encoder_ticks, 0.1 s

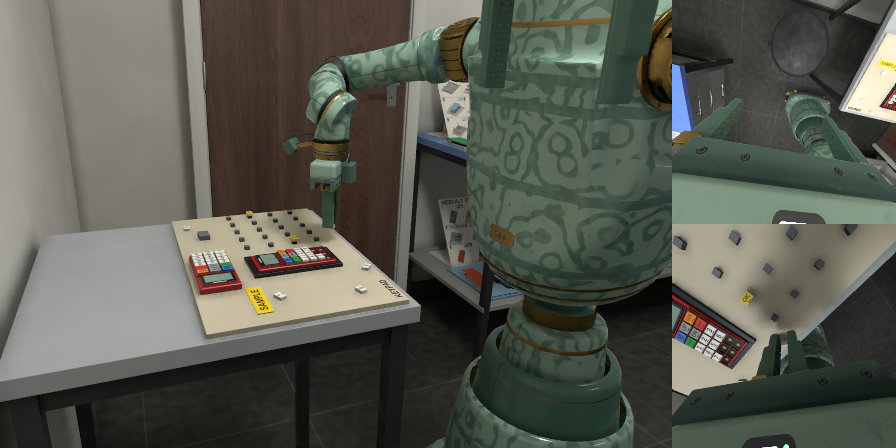R joints 78 60 -88 131 -141 103 77, 366 -234 50, 0 -1 -100, -60 -80 0, 11. L joints -4 136 22 104 164 -98 56, 431 344 350, 0 0 -100, 0 -100 0, 110. Torso joints 281. Base. Camera 720 652 372, -36 -87 -33, -93 38 2
2939,2727,1048,3540,441,3216,2926,11,2001,3596,2298,3232,3913,928,2684,110,281,0,0,2048

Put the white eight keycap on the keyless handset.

2994,2681,1000,3512,470,3197,2662,9,2001,3596,2298,3233,3913,928,2684,110,282,0,0,2048
